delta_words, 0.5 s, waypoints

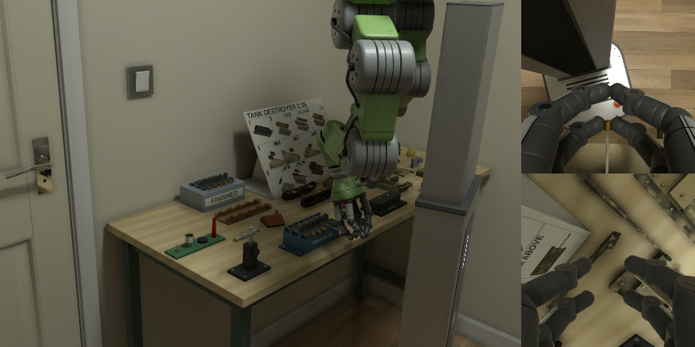R 382 522 1924, 0 100 0, 100 0 -1, 29, tips 18 -22 146, 18 23 147, -18 22 147, -18 -22 147. L 270 593 1275, 28 92 -27, -69 0 -72, 0, tips 18 8 146, 18 -5 146, -18 -10 147, -18 10 147. Base. Camera 658, 1 33 95, 100 -3 0

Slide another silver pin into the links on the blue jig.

R away 1t500500500i500500500m500500500r500500500 L left 3 down 4 away 3 tipaway 0t500497499i500504498m500507498r500493498 B500500500
